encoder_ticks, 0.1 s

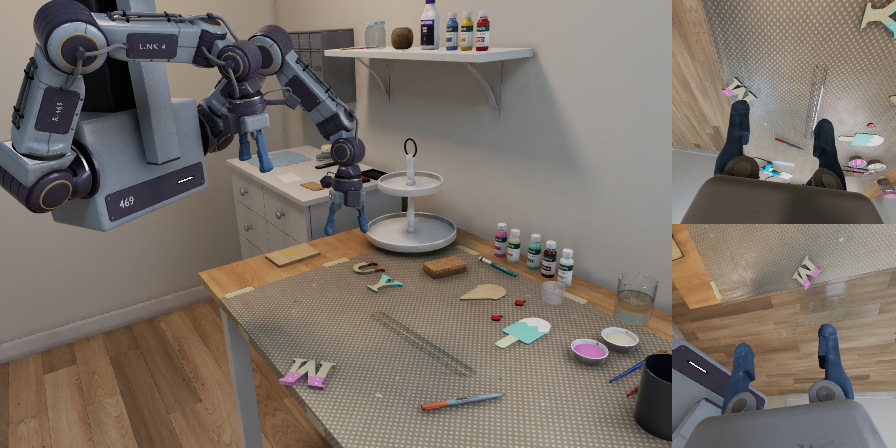R joints 150 0 67 91 52 -61 130, 313 27 466, -3 11 -99, 89 -45 -8, 72. L joints 138 -4 -19 111 -26 -28 -42, 379 249 252, -1 -14 -99, 68 72 -10, 72. Torso joints 632. Base. Camera 899 -721 694, -46 81 -36, 88 47 -5
3760,2047,2806,3082,2644,1352,3528,72,3613,2006,1834,3309,1750,1726,1567,72,632,0,0,2048

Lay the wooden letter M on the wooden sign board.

3759,2048,2807,3083,2644,1353,3529,72,3499,2058,1953,3268,1799,1824,1950,72,632,0,0,2048
